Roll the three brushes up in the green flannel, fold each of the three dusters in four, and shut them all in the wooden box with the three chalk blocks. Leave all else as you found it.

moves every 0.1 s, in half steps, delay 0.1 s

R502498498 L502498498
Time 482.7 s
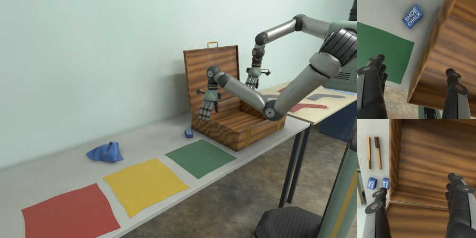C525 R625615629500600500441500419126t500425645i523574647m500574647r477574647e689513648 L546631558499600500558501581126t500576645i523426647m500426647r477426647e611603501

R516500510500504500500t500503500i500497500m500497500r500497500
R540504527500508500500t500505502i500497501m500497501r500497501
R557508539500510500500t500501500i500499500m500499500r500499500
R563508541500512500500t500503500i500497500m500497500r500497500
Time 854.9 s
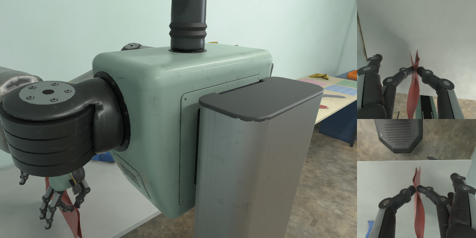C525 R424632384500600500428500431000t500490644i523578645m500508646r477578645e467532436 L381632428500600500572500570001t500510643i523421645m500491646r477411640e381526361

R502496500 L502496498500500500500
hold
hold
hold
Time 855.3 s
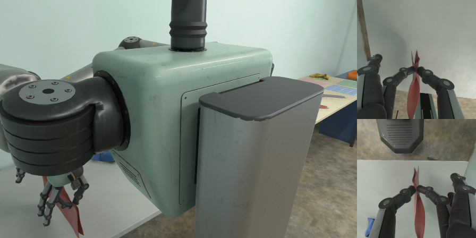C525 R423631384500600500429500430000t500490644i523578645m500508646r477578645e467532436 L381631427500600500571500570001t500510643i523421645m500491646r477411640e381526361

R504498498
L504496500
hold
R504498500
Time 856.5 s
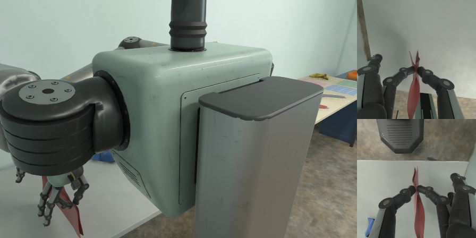C525 R424631384500600500429500430000t500490644i523578645m500508646r477578645e467532436 L381631427500600500571500570001t500510643i523421645m500491646r477411640e381526361

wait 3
R508518504498500504500 L510518504498500502500
R514536508496500506500 L516536510496500504500
R518544514496500506500 L520544514496500506500
R520540516496500506500 L522540516496500506500
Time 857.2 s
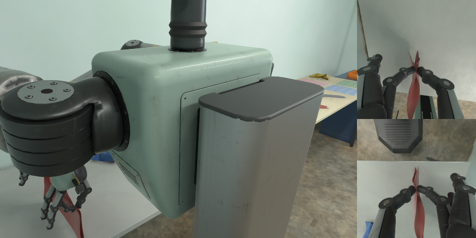C525 R426638386497600498429497430000t500490644i523578645m500508646r477578645e469536440 L383637429498600498571503570001t500510643i523421645m500491646r477411640e383529366

R522538516496500506500 L522536516496498506500
R524536518496500506500 L524534516498498506500
R526534520496500506500 L526532520498500506500
R528532522496500504500 L530532520496500504500
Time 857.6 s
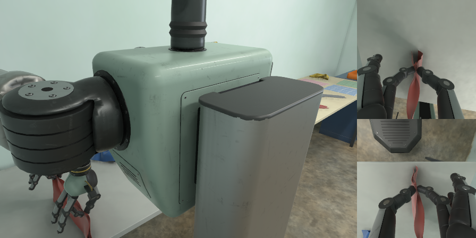C525 R429645389494600496429492430000t500490644i523578645m500508646r477578645e471540445 L387644432494600495571507570001t500510643i523421645m500491646r477411640e386533372

R530532524496498504500 L532532522496500504500
R530532522496498504500 L530532522498500504500
R530530522496500504500e524512532 L530530524498500504500
R530528524496502504500e526514532 L532528522496500506500
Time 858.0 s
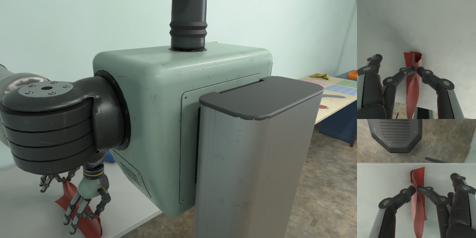C525 R435652394491599493430488430000t500490644i523578645m500508646r477578645e476545452 L393652437491599493570511570001t500510643i523421645m500491646r477411640e392539380

R532526524496500506500 L532526524496500506500
R532526524494500506500 L534526526496500506500
R532524526494500506500 L534524526496500506500
R534524526496500506500 L536524523496500506500
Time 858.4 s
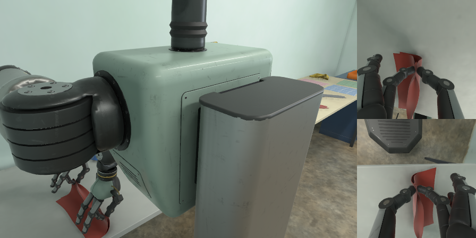C525 R442658399487599489430483431000t500490644i523578645m500508646r477578645e483549460 L399658443487599489570516570001t500510643i523421645m500491646r477411640e400545388

R534522526496500506500 L534522524496500506500
R530520524494500506500 L532520524496500506500
R530518524496500506500e542508533 L530516524496500506500
R530516524498500504500e534504526 L530512522
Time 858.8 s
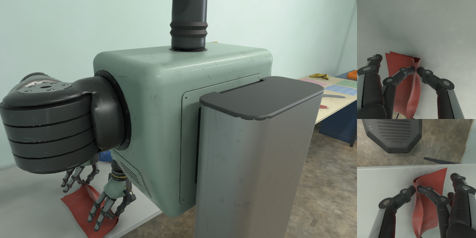C525 R448663405483597486431478432000t500490644i523578645m500508646r477578645e492552468 L406663448483598486569522569001t500509643i523421645m500491646r477411640e412551396

R528512522498500502500 L528512520498500504500
R524508518496500502500 L526510518498500504500e556536519
R526508520498500504500 L528508520
R524508520 L524508516498500502500
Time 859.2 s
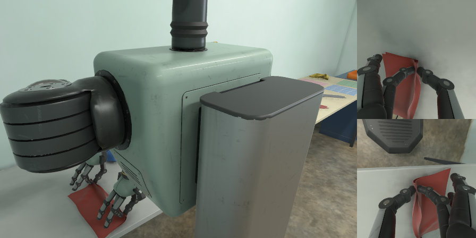C525 R454666410480597484431475432000t500490644i523578645m500508646r477578645e500553473 L412665453481597484568525569001t500509643i523421645m500491646r477411640e423557401

R516506510498500502500 L516504510
R506502502
hold
hold
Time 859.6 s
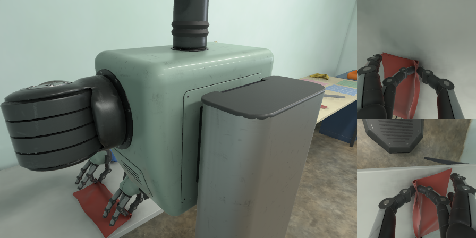C525 R457667412479596483432473432000t500490644i523578645m500508646r477578645e505554476 L415667456480597483568526568001t500509643i523421645m500491646r477411640e431560403

hold
hold
R500498498 L500496494
R498498498 L498496492
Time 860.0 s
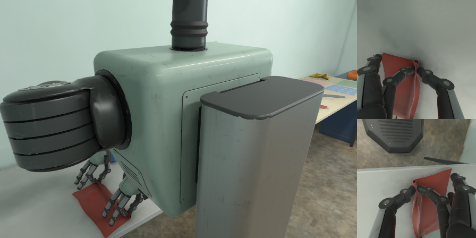C525 R457667412479596483431473432000t500490644i523578645m500508646r477578645e505554476 L414666456480597483568526568001t500509643i523421645m500491646r477411640e431560403

hold
hold
hold
hold
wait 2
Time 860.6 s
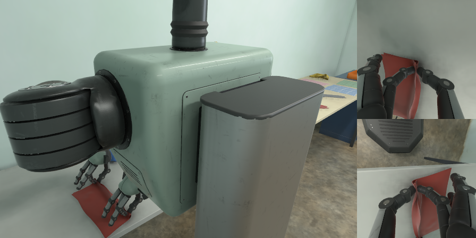C525 R457667412479596483431473432000t500490644i523578645m500508646r477578645e505554476 L414666455480597483568526568001t500509643i523421645m500491646r477411640e430560403

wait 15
R502498498502500498500 L502498496m500535477
R504498500t500518491i500503498m500470482r500503498 L504498498t500482491i500497498m500530482r500498498
R504498500502498498500t500506497i500513493m500486493r500513493 Lt500494497i500488493m500514492r500494496
R504498500t500499500i500517490m500500499r500520488 L504496498502502498500t500502501i500486492m500501499r500488490
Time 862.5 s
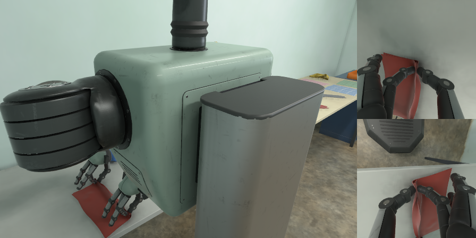C525 R457667412480597484431475432000t500490644i523579645m500508646r477579644e504554475 L414666455480597483568526568001t500509643i523420644m500491646r477411640e431560403

R506496502502500498500t500493501i500520487m500507500 L506494498t500508502i500483489m500493501r500487490
R508494504502500498500t500496501m500505500r500513491 L506494500502500498500t500506502i500487491m500496500r500492493
R508492504504500494500t500492502i500509493m500508501r500508494 L510492502504500496500t500509501i500489492m500492500r500495496
R510490506508500492500t500497501m500503501 L512490504506500492500t500502500m500498500
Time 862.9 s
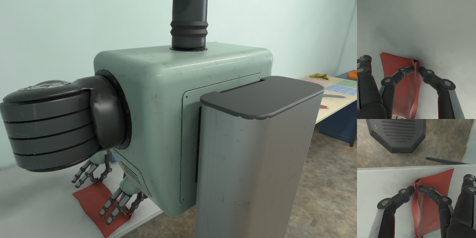C525 R458667413481597485431476431008t500486644i523599633m500512646r477598633e504553476 L415666456481597485569524568009t500514645i523404634m500487647r477398630e429559403

R512488508510500490500t500495500m500505500 L512488506508500490500t500504500m500496500r500497497
R514488508508500490500t500498500m500501500 L512486508508500490500t500502500r500499498
R514484508508500490500t500495500m500504500 L512480508508500490500t500505500i500498498m500495500r500499499
R514480510510500490500t500498500m500501500r500502498 L514478506510500490500t500502500m500498500r500497498
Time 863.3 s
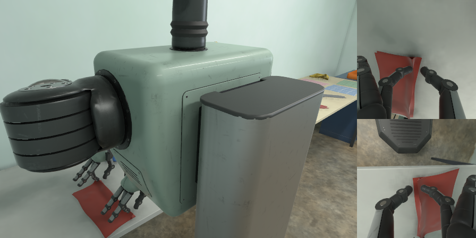C525 R461664415488599490430484430017t500482645i523602630m500517647r477601630e501550474 L418664458487599489570516569017t500518645i523399631m500483646r477399630e424556402

R510474508510500490500t500496500m500505500e474468486 L512472506510500490500t500504500m500496500r500497498
R508468504510500490500t500499500m500501500 L508468504508500490500t500502500m500498500
R506462500510500488500t500496500m500504500 L504462500508500488500t500505500m500495500
R500458498508500490500t500498500m500501500 L500456496508500490500t500502500m500499500
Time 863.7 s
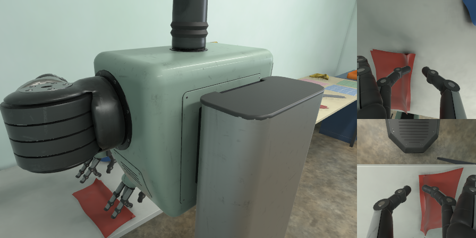C525 R463659417495600497429494430024t500479645i523602630m500520647r477601631e496544472 L421659460495600496571507570024t500522645i523399631m500480646r477397629e416552399

R494452494506500494500t500495500m500505500 L494450492506500494500t500505500m500496500r500499499
R492448490t500499500m500501500 L492448490t500502500m500499500
R490446488t500496500m500504500 L488446488t500505500m500495500
R488444486t500499500m500501500 L486442486t500502500m500498500r500498498
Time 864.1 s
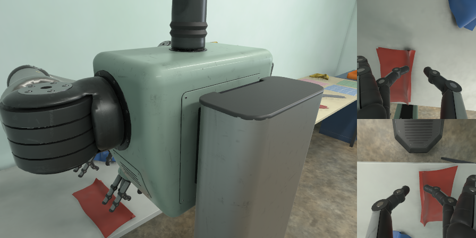C525 R462648416500600501429500430030t500475645i523602630m500523647r477601631e492535469 L420647459500600500572500570032t500526645i523399631m500476646r477399631e406543393

R484444482t500495500m500504500e492458490 L484440484t500504500m500496500
R484446482t500493500m500507500 L484446484t500507500m500494500
R490466490t500490500m500510500 L490466488t500510500m500490500
R498490496t500488500m500512500 L498488494t500512500m500489500
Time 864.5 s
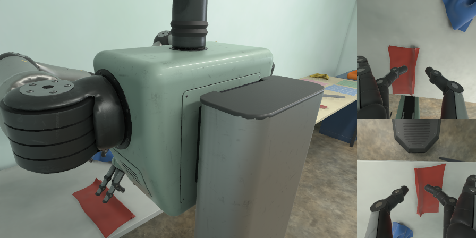C525 R459636413500600501429500430040t500470645i523602630m500528647r477601631e491527467 L416635456499600500571500570042t500531645i523399631m500471647r477399631e401536389

Rt500488500m500511500 Lt500511500m500490500
R502498500 Lm500493500
Lt500504500
hold
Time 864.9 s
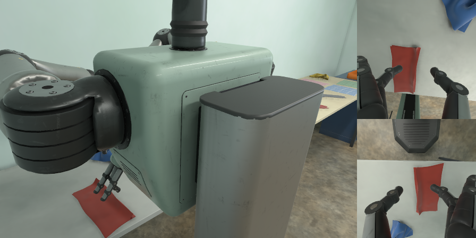C525 R459636413500600501429500430062t500460645i523602630m500539647r477601631e491527466 L416635456500600500572500570062t500541645i523399631m500461647r477399631e401536389

hold
L502500500
L502500500
hold
hold
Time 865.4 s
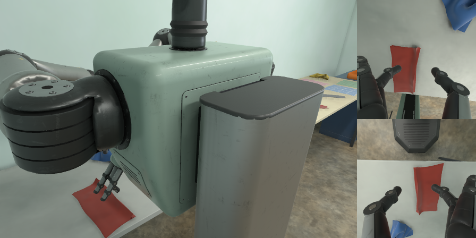C525 R459636413500600501429500430065t500458645i523602630m500540647r477601631e491527466 L416635456500600500572500570065t500542645i523399631m500459647r477399631e402536390

R498502506500486502500 L498502484500486498500
R496506516500472502500 L496504470498472498500
R494508520500468504500 L493508462498466496500e474506476
R494508520500468504500 L493508462498466496500e474500476
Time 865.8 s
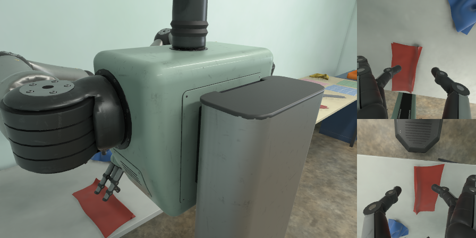C525 R458637414499600500436500423065t500457645i523602630m500540647r477601631e492527467 L415636453501600499564500577065t500542645i523399631m500459647r477399631e399537387

R494506520500466504500 L491506464498468498500e476500478
R492506520500466504500 L493506464498468498500
R494508520500468504500 L493508464498468496500
R496508520500468504500 L493508464498466496500
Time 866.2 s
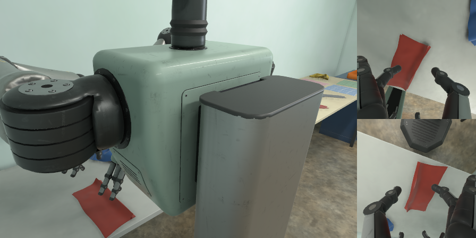C525 R456638419496600500458498409065t500457645i523602630m500540647r477601631e495526470 L414638446503600499543500590065t500542645i523399631m500459647r477399631e393537382

R494506520500468504500 L493506464498466496500
R494506520500468504500 L493508464498468496500
R494506520500468504500e512494506 L493508464498468498500
R496508518500468504500 L493506464498468498500
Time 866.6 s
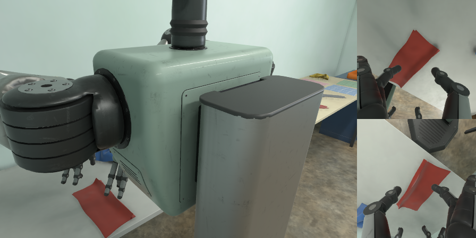C525 R455640424494600498481497402065t500457645i523602630m500540647r477601631e498527472 L412640438507600499519500598065t500542645i523399631m500459647r477399631e387540374

R496508518500468504500 L495506464498468496500
R494506520500468504500 L496508466498468496500
R490508518500468504500 L498510468498468496500
R488510516500468504500 L502512468498468498500
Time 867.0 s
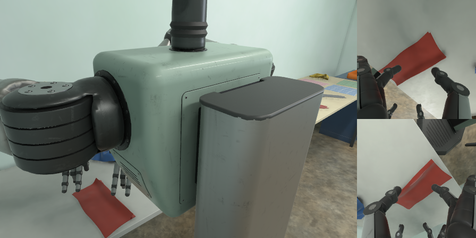C525 R453642429492600496509497400065t500457645i523602630m500540647r477601631e501526474 L410642430510600500492501600065t500542645i523399631m500459647r477399631e382545365

R484514512500468504500 L506514470498468498500
R480518512500468502500 L512516474498468498500
R474522508500468502500 L516520476500468500500
R470522504500468500500 L520522478500468500500
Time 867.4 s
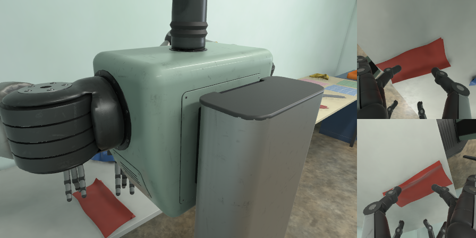C525 R449645432491599494530497405065t500457645i523602630m500540647r477601631e500527473 L412645425511599501471503596065t500542645i523399631m500459647r477399631e380548361

R470524502500466500500e482530492 L522524480500466500500
R470524504500466502500 L522524482500466500500
R472526504500468502500 L522526480500468500500
R472524504502470500500 L522524482500470500500e500518492
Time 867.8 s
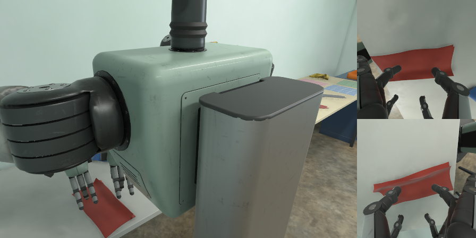C525 R443651433493599492553497415065t500457645i523602630m500540647r477601631e496532471 L416651421511599504448502585065t500542645i523399631m500459647r477399631e379553357

R480528502502474500500 L518526484500474500500
R484530500500480502500 L514530488500480500500
R490532502 L510534492500490500500
R496534502500498500500 L506534498e508530500
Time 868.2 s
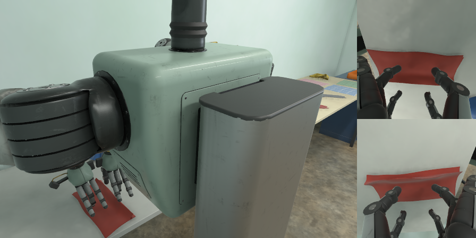C525 R437658434494599491569498428065t500457645i523602630m500540647r477601631e490537467 L419658417510599506431503573065t500542645i523399631m500459647r477399631e379559355

R500536500e496540496 L504536498e510532502
R500534498e506544502 L504534498
R502520500e504532502 L502520498
R504506500 L502506498
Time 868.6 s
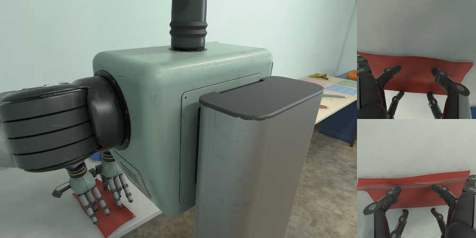C525 R436666434495599491569497428065t500457645i523602630m500540647r477601631e490545467 L420666417510599506431503573065t500542645i523399631m500459647r477399631e380564355

L502498500
hold
hold
hold
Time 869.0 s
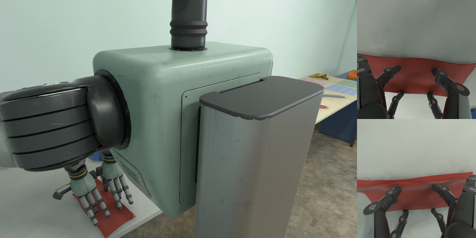C525 R437666434495599491569497428065t500457645i523602630m500540647r477601631e490545467 L420666417510599506431502573065t500542645i523399631m500459647r477399631e380564355

hold
R502498500 L502498502
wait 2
R502498500
hold
R502500500
R502502500 L502502500
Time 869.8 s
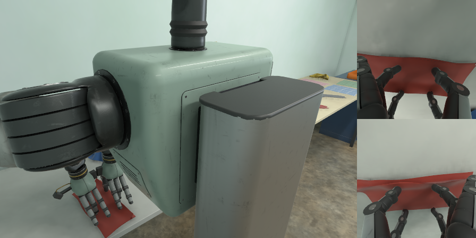C525 R437666434495599491569497428065t500457645i523602630m500540647r477601631e491545467 L420666417510599506431502573065t500542645i523399631m500459647r477399631e380564355

R502504498 L502506500
R502506498 L502508498
R502506498 L502506498
R502506498 L504506500
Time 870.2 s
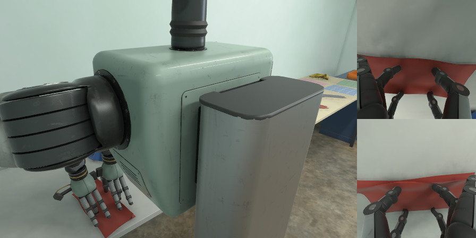C525 R437668434495599491569497428065t500457645i523602630m500540647r477601631e490546467 L419668417510599506431502573065t500542645i523399631m500459647r477399631e381565355

R502506498 L504506500
R502506500 L504506500
R502506500 L504506500
R502506500 L504506498t500501500
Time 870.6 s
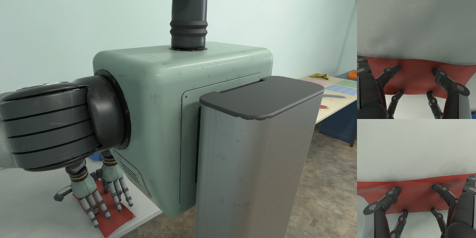C525 R437669434495599491569497428065t500457645i523602630m500540647r477601631e490547466 L420669418509599506431502573065t500542645i523399631m500459647r477399631e381565356

R502506500
hold
Lt500501500
hold
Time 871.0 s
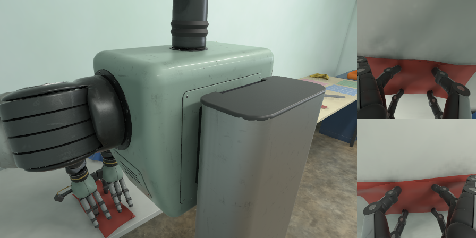C525 R436669434494599492569499428065t500458645i523602630m500540647r477601631e490547466 L420669417509599507431501572066t500542645i523399631m500459647r477399631e381565355

hold
R502504500t500503500m500497500r500502498 L502506500498500498500t500497500i500498498m500503500r500498498
R500504502t500505500m500495500 L500506502t500495500m500505500
R498504504 L498506504
R498504504t500505500m500495500 L498506504496500498500t500495501m500505500
R498506502496498498500t500505500m500495500r500502498 L500506502t500496501m500505500
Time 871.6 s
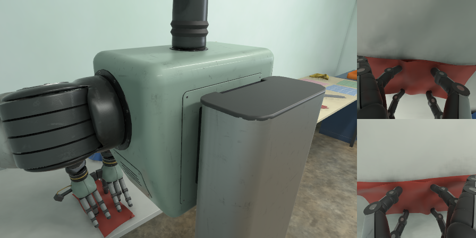C525 R436669434494599492569499428059t500461645i523602630m500537647r477601631e490547466 L419669418509599507431501572060t500539644i523399631m500462646r477399631e381565356

R498506502t500505501m500495500 L500506502t500496501m500505500
R498506502m500495500 L498506502t500496500m500505500
R498506502498500496500t500504501m500495500 L498506502t500496500m500505500
R498506502t500504501m500494500 L498506504498500496500t500496500m500505500
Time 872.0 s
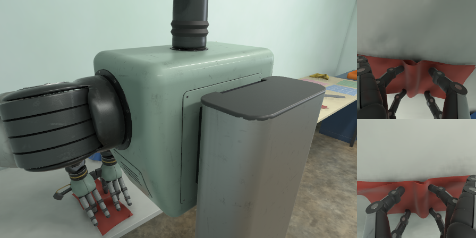C525 R435669435494599491569498428048t500466645i523602630m500532647r477600631e490548466 L418669419509599506431502572050t500534644i523399631m500466647r477399631e382565357

R498506502t500504500m500494499 L498506504t500496501m500505500
R500506502496500498500t500504500m500494499 L500506502t500497501m500505500
R500506502t500504500m500495500 L500506502496502498500t500497501m500505500
R498504502m500496500 L500508502t500497501m500505500
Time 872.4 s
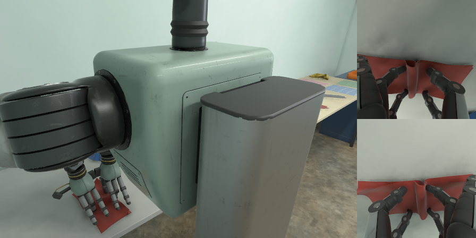C525 R434669437495599491569497428036t500471644i523602630m500525646r477600631e489548466 L417669420510599506431503572039t500529644i523399631m500472647r477399631e382565357

R498506502498498496500t500503501m500496501 L498506502t500497501m500505500
R498506502t500503501m500495500 L498506502t500497501m500505500
R498506502t500503501m500495500 L498508502498500496500t500497501m500505500
R498506504496500498500t500503501m500494500 L498506502t500497501m500505500
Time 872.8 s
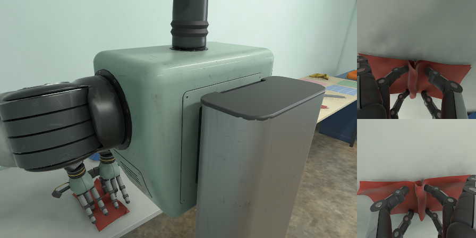C525 R433669437496599490569496428030t500475644i523602630m500523647r477600631e489548465 L416669421510599505431503572030t500524644i523399631m500477647r477399631e382565358

R498506504t500503501m500494500 L498506502t500497501m500505500
R500506502t500503501m500494500 L498508502496500498500t500497501i500498498m500505500
R500506502t500503501m500493499 L498508502t500497501m500506500
R498506504t500503501m500492499 L500506502t500497501m500506500
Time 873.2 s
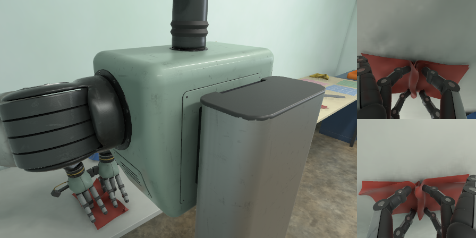C525 R432669438496599489569495428020t500480644i523602630m500518648r477600631e488548465 L415669422511599504431505572021t500519644i523399631m500481647r477399631e382565359

R498506504498500498500t500503501 L498506502t500497501m500506499
R498506504t500503501m500493499 L498508502t500497501m500507499
R500506504498498498500t500503501m500493499 L498508502498500498500t500497501m500507499
R500506502t500503501m500493499 L498506502t500497501m500502499
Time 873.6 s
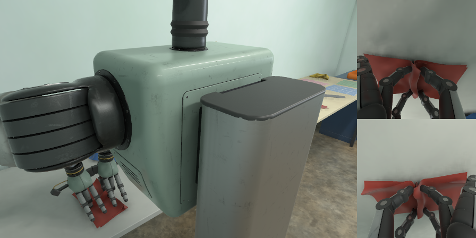C525 R431669439496599489569494428010t500486644i523602630m500513648r477600631e488548464 L414668423512599503431506572013t500514644i523400632m500484647r477399631e383564360

Rt500503501m500497499 Lt500497501
R502506500t500504501 Lt500496500
Rt500504498m500488495r500502498 Lt500496500
Rt500512494i500498502m500473487r500499500 Lt500496501m500502500
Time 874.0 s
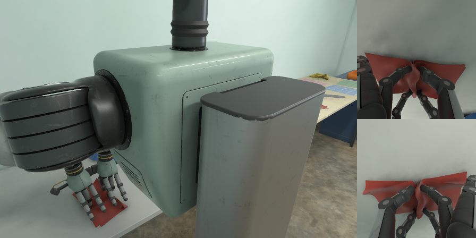C525 R430669440497599488570494429009t500488645i523602630m500514648r477600631e488548464 L414668424512599503431506572010t500511644i523400632m500483647r477399631e383564360

R504504498t500520488i500495504m500461477r500496503 Lm500502500
Rt500521488i500492506m500462476r500494505 Lt500497499i500498498m500510497r500499499
R504502500i500493506r500495504 Lt500488494i500501500m500525489r500501501
Ri500494505m500464477r500497502 Lt500479488i500503503m500537480r500504504
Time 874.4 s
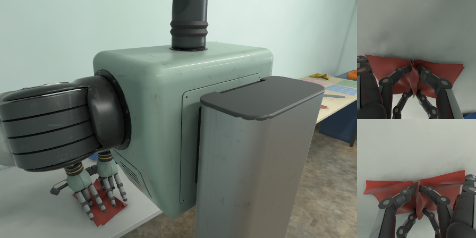C525 R430669440497599488570494429001t500490643i523595635m500509646r477593637e488548464 L414668424512599503431506572006t500508645i523400632m500484647r477400631e383564360

Ri500493504r500497502 Lt500478487i500505504m500537478r500507505
Lt500480488i500505504r500508506
Ri500497502r500497502 Li500506504r500507505
L500502498r500507504
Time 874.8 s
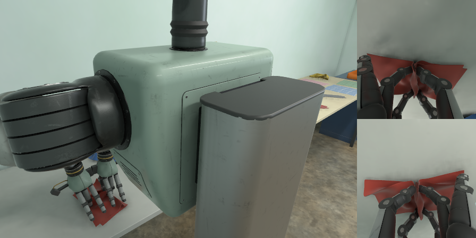C525 R430669440497599488570494429001t500490643i523587641m500509646r477590639e488548464 L414669424513599503431507572000t500506643i523406636m500487646r477406636e383565360

R504496500 L500496498i500504502r500507504
R504486500 L500486498i500505503r500506504
R504476502 L500476498i500506504r500507504
R504470500 L502470498i500507504
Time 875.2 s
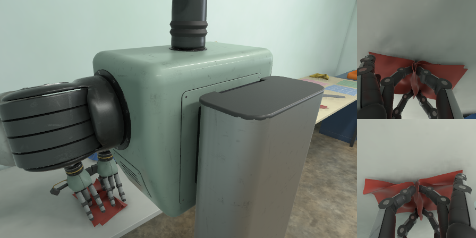C525 R431668440497599488570493429001t500490643i523586642m500509646r477588641e488546465 L414667424513599503431507572000t500506643i523412640m500488646r477414642e382563360

R504466496 L506466498500502502500i500504502r500502501
R504462496502502500500 L506462496r500502501
R506458496502502502500 L506458496502500502500i500502501
R508456496502500502500 L506456496502500502500i500503501
